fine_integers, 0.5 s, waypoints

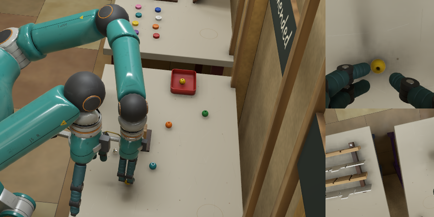R 498 -263 307, 0 0 -100, 0 100 0, 126, tips 0 -75 146, 12 74 147, -12 74 147. L 524 8 44, 1 0 -100, 2 100 0, 22, tips 0 20 145, 12 -19 146, -12 -19 147. Base. Camera 741 -940 1150, -11 74 -66, 97 22 8
49772,-26257,30701,0,31383,33,12610,0,-7489,14559,1152,7364,14674,-1151,7364,14674,52372,834,4378,369,31347,13,2216,0,2001,14503,1152,-1942,14634,-1152,-1909,14657,0,0,0

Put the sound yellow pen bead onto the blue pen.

49763,-26262,30701,2,31384,39,12610,0,-7487,14559,1152,7361,14675,-1151,7360,14675,52034,782,2410,385,31348,-11,2803,0,2301,14503,1152,-2242,14634,-1151,-2209,14657,-28,-40,1
